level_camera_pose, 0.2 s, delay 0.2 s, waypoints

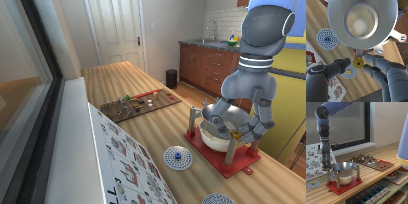R 210 285 310, 0 100 0, 99 0 -14, 32, tips 0 -27 177, 15 28 178, -15 26 178. Base. Camera 455, -3 49 87, 100 6 0
R553571328500600500599500486032t500500500i500500500m500500500 B500500500

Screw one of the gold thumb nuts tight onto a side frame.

R553571328500600500600500508020t500505500i500489500m500493500
